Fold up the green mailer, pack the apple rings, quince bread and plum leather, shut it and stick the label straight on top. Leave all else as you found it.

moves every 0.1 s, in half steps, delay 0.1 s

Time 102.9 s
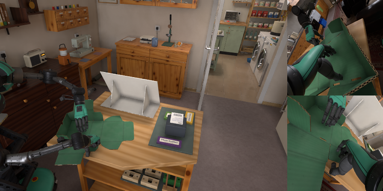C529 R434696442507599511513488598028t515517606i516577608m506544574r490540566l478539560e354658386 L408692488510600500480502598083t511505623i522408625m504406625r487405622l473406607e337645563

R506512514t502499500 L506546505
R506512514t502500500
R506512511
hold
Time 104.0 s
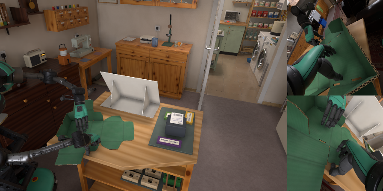C529 R434695444507599511513488598029t516516607i516577608m506544574r490540566l478539560e354658387 L408692488510600500480502598083t512506623i523408625m504406625r487405622l473406607e337645563

R506506500
R507510496t501503498
R507514496
R506518500
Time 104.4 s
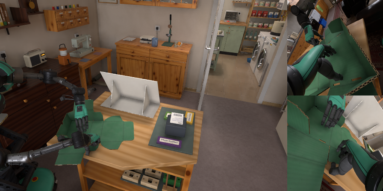C529 R434695443507599512513488598026t517519606i516577608m506544574r490540566l478539560e354658387 L408692488510600500480502598083t512505623i523408625m504406625r487405622l473406607e337644563

R506516505
R506512508t500499500
R505512513
R506510514t500499500
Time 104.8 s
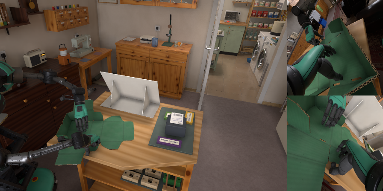C529 R434696443507599512513488598027t517519606i516577608m506544574r490540566l478539560e354659387 L408692488510600500480502598083t512506623i523408625m504406625r487405622l473406607e337644563

R506498511507500501500
R506484511514500500500
R506472511527500498500e491502486
R505470515535500495500
